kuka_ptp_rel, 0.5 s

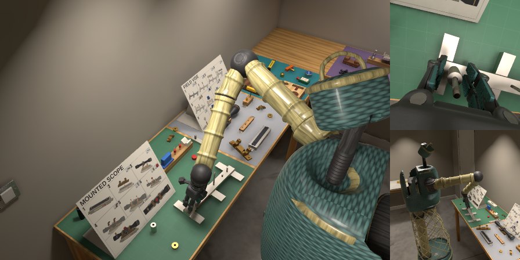R joints 105 29 40 127 60 53 -65, 558 -101 61, 20 -3 -98, -13 -99 0, 45. Torso joints 832. Base. Camera 46 705 1347, 39 -63 -66, -85 -53 1

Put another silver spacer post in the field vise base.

PTP_REL {A1 6.78, A2 1.27, A3 1.46, A4 3.75, A5 6.92, A6 0.95, A7 -2.76}
